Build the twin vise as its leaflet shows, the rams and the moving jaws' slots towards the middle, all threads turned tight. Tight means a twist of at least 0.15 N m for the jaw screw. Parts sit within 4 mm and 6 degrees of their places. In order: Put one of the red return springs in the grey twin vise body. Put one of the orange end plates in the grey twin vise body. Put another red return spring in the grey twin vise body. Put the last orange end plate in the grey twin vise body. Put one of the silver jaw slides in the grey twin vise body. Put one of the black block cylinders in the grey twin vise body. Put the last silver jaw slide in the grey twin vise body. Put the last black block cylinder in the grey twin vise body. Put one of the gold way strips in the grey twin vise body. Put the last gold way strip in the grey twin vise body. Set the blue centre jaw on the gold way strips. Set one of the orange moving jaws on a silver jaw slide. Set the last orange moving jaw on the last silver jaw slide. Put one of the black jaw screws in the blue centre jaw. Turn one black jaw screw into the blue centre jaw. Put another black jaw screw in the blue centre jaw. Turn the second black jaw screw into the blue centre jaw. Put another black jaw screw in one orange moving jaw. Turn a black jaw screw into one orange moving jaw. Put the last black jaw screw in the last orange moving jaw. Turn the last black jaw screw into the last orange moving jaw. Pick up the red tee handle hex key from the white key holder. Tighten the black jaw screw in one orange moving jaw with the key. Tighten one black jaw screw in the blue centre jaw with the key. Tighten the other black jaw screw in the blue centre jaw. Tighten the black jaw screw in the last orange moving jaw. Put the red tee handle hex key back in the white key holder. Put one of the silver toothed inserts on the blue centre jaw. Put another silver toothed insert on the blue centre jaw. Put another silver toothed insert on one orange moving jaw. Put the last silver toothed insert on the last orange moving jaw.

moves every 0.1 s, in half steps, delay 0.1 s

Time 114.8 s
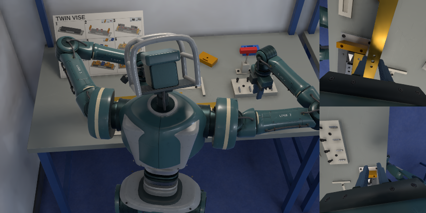C549 R592814538500600499525499403024e629771473 L480836550499600499490500599034e412761554

L616490446499504498500e622494529
L614488446e625498518
L612490447e622496506
L597498453501502498500
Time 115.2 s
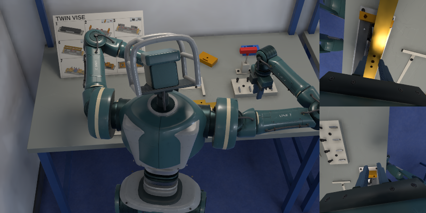C549 R592814538500600499525499403024e629772473 L504834539499600500491500600034e439760558

L574508466
L545512482
L517508493
L502502501
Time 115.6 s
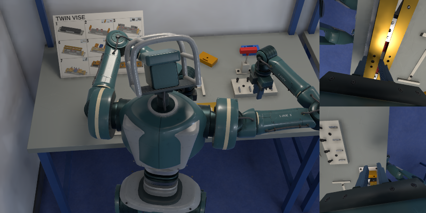C549 R592814538500600499525499403024e629772473 L518837532499600500492500600034e451762557

hold
hold
L502496499
hold
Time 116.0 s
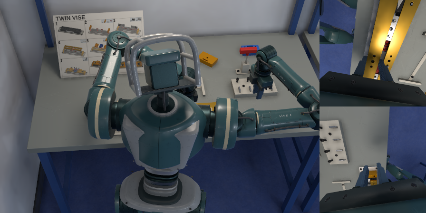C549 R592814538500600499525499403024e629772473 L518837532500600500492500600034e451762557

hold
L498498501
L498502501
L499506498
L501506498
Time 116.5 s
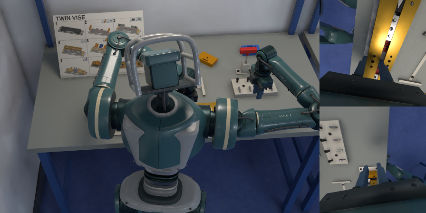C549 R592814538500600499525499403024e629772473 L518838532500600500492500600034e451763557

L500506500
L500506500
L500508500
L500508500
